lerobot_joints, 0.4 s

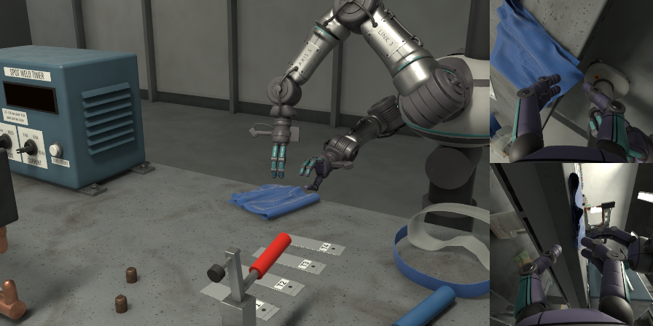R joints 55 11 86 93 -144 0 23, 266 180 865, 7 99 -14, 9 13 99, 22, tips 0 -17 96, 8 16 97, -8 16 97. L joints 137 -19 -15 112 9 -35 102, 302 238 892, -11 32 -94, 32 -88 -34, 24, tips 0 18 96, 8 -17 97, -8 -17 97. Torso joints 289. Camera -191 1132 1272, 51 -79 -33, -84 -54 -2
{"right_j1.pos": 55.3, "right_j2.pos": 11.1, "right_j3.pos": 86.1, "right_j4.pos": 93.3, "right_j5.pos": -143.6, "right_j6.pos": -0.5, "right_j7.pos": 23.5, "right_grip.pos": 26, "right_thumb_x.pos": 0.0, "right_thumb_y.pos": -17.0, "right_thumb_z.pos": 96.2, "right_index_x.pos": 7.6, "right_index_y.pos": 16.0, "right_index_z.pos": 96.9, "right_middle_x.pos": -7.6, "right_middle_y.pos": 15.9, "right_middle_z.pos": 96.9, "left_j1.pos": 137.4, "left_j2.pos": -19.1, "left_j3.pos": -14.8, "left_j4.pos": 111.8, "left_j5.pos": 9.4, "left_j6.pos": -35.1, "left_j7.pos": 102.3, "left_grip.pos": 29, "left_thumb_x.pos": 0.0, "left_thumb_y.pos": 18.1, "left_thumb_z.pos": 96.0, "left_index_x.pos": 7.6, "left_index_y.pos": -17.3, "left_index_z.pos": 96.6, "left_middle_x.pos": -7.6, "left_middle_y.pos": -17.0, "left_middle_z.pos": 96.7, "t1.pos": 289.2}

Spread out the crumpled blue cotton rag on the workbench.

{"right_j1.pos": 55.4, "right_j2.pos": 11.1, "right_j3.pos": 86.2, "right_j4.pos": 93.4, "right_j5.pos": -143.6, "right_j6.pos": -0.6, "right_j7.pos": 23.5, "right_grip.pos": 26, "right_thumb_x.pos": 0.0, "right_thumb_y.pos": -17.0, "right_thumb_z.pos": 96.3, "right_index_x.pos": 7.6, "right_index_y.pos": 16.3, "right_index_z.pos": 97.0, "right_middle_x.pos": -7.6, "right_middle_y.pos": 15.9, "right_middle_z.pos": 97.1, "left_j1.pos": 133.6, "left_j2.pos": -16.2, "left_j3.pos": -12.9, "left_j4.pos": 109.8, "left_j5.pos": 4.0, "left_j6.pos": -33.1, "left_j7.pos": 107.8, "left_grip.pos": 29, "left_thumb_x.pos": 0.0, "left_thumb_y.pos": 17.7, "left_thumb_z.pos": 96.2, "left_index_x.pos": 7.6, "left_index_y.pos": -16.6, "left_index_z.pos": 96.8, "left_middle_x.pos": -7.6, "left_middle_y.pos": -16.5, "left_middle_z.pos": 96.5, "t1.pos": 288.6}
